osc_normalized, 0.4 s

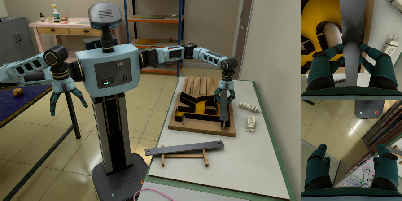R 337 -268 316, 0 0 -100, 0 100 0, 112, tips 19 -66 131, 19 66 131, -19 66 131, -19 -66 131. L 368 566 126, 0 0 -100, 67 74 0, 33, tips 19 25 130, 19 -24 131, -19 -24 131, -19 25 131. Base. Camera 1204 -296 794, -78 37 -50, 44 90 -3

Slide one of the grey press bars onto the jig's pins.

[0.000, 0.000, 0.000, 0.000, 0.000, 0.000, -1.00, 0.000, 0.000, 0.000, 0.000, 0.000, 0.000, 0.000, 0.000, 0.000, 0.000, 0.000, 0.000, -0.007, 0.020, -0.044, 0.002, -0.004, 0.016, 0.67, 0.000, 0.008, 0.006, 0.000, 0.002, -0.007, 0.000, 0.000, 0.000, 0.000, 0.000, 0.000, 0.000, 0.000, 0.000]
